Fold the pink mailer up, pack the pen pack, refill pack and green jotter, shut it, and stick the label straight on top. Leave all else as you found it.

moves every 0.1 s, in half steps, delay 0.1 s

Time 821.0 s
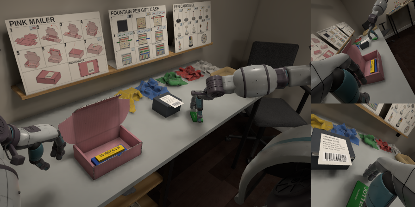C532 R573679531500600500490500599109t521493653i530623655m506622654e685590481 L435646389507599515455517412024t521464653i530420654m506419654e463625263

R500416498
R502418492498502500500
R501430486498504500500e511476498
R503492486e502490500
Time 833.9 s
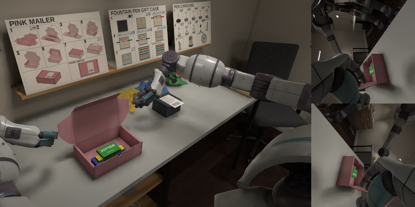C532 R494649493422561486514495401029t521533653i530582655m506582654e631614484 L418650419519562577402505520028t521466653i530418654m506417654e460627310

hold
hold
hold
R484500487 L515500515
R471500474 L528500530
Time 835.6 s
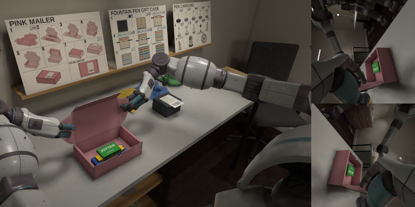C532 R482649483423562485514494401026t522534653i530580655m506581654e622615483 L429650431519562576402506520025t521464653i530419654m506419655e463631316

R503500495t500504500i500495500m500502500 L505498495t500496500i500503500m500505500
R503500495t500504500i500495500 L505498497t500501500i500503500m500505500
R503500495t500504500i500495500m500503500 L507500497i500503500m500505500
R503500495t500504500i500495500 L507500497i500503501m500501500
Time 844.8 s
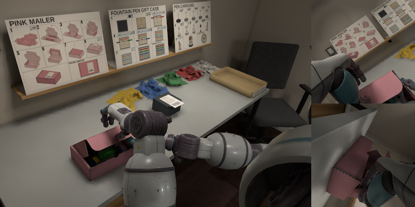C532 R490664455437506578422495437001t521548652i529565654m506573652e658668440 L478644431472591531561542433039t521472653i530412654m506412654e522682311

Rt500502499i500498499m500501500
Rt500499500i500501500
Rm500502500 Lt500502500
Rt500499500i500501500m500502500
Rm500502500
Rt500498500i499502499m500502500
Ri499502499m500501500
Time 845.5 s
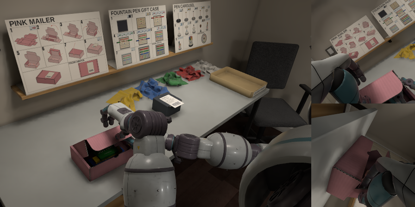C532 R490664456437506578422495438006t521545652i529568654m506575652e658668440 L478644431472591531561542433040t521472653i530412654m506412654e522682311

Rm500499500
Rt501498501i500504501m500499501
Rt501497500i501506501m500500501
Rt500497501
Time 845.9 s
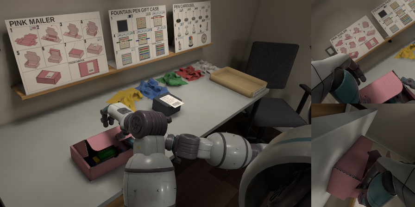C532 R490664456437506578422495438011t521543653i529572654m506575653e658668440 L478644431472591531561542433040t521472653i530412654m506412654e522682311

Ri501504500m500500501
hold
Rt500499500m500500501
R504500493
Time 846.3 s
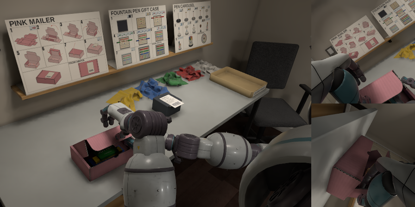C532 R490664456437506578422495438015t521541653i530576654m506576654e658668440 L478644431472591531561542433040t521472653i530412654m506412654e522682311

R515498466500502500500
R530496443500504500500
R548492436496502497500
R560486459491498492500
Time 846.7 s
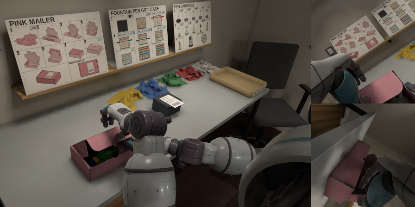C532 R497664446439508578421495439017t521539653i530576654m506576654e663670435 L478644431472591531561542433040t522473653i530412654m506412654e522682311

R561480513479494483500
R554478562468492477500
R533482578462492476500
R505488573462492476500e498384608
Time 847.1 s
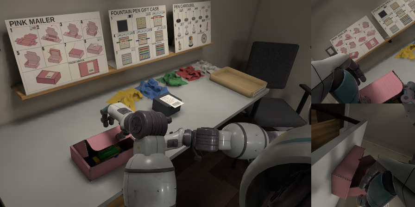C532 R508660453437531571424493436016t521539653i530576654m506576654e672649457 L478644431472591531561542433041t521473653i530412654m506412654e522682311

R488488567463492474500e478406585
R472490566463494474500e461426568
R460494563464494476500e445442556
R452496562464494476500e438442553
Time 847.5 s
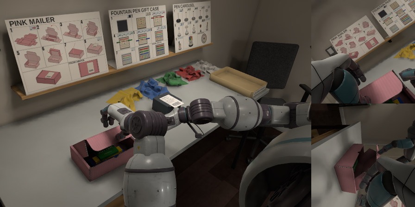C532 R504660464441556558426490434016t521540653i530576654m506576654e667636469 L478644431471591531561542433041t522473653i530412654m506412654e522682311

R451500561462492476500e430436553 Lt499500500
R446494564462492476500e422454539
R443498566461494473500e408484522
R433500568455492470500e383494512
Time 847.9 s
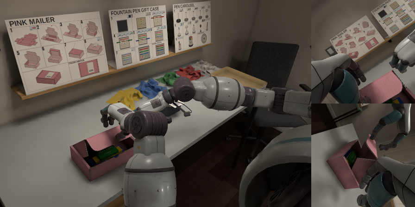C532 R493661476451579536427485433016t521540653i530576654m506576654e653625479 L478644431471591531561542433041t521473653i530412654m506412654e522682311

R425508558453490470500e364492505 Lt500499500
R420518532457492473500
R422530500462494476500
R425538476468494477500
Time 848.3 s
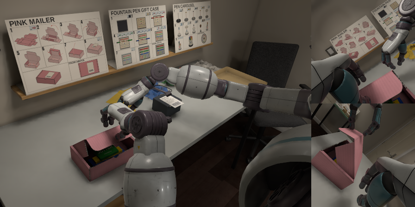C532 R478664484467594503428478434016t521540653i530576654m506576654e625624479 L478644431471591531561542433040t521473653i530412654m506412654e522681311

R432540463473496480500
R445542458480498486500
R460540459488500491500e444508476
R473534462
